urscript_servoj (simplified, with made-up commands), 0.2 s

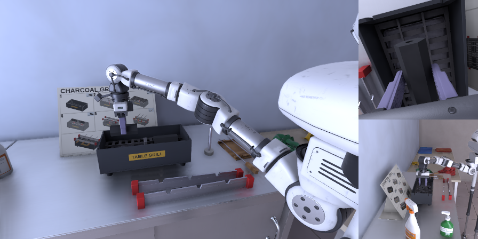R joints -12 111 -92 43 -74 104 -27, 782 372 170, -1 -1 -100, 99 -13 -1, 44. Torso joints 673. Base. Camera 62 411 479, 87 -34 -36, -36 -93 1
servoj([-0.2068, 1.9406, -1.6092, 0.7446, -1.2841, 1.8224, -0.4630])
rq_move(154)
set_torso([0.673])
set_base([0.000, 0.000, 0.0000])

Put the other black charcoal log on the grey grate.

servoj([-0.2219, 1.9351, -1.6167, 0.7239, -1.2938, 1.8167, -0.4696])
rq_move(177)
